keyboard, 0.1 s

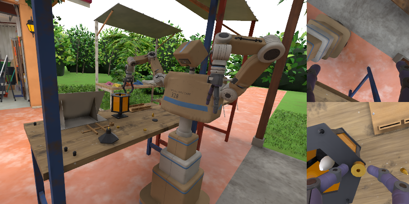R -230 273 1436, 0 100 0, 87 0 49, 32, tips 0 -24 146, 0 24 146. L 281 155 648, 0 100 0, -15 0 -99, 126, tips 0 75 146, 0 -74 147. Base. Camera 515, 2 24 97, 100 -9 0

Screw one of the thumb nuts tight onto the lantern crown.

R> r1 w1 q12 x1
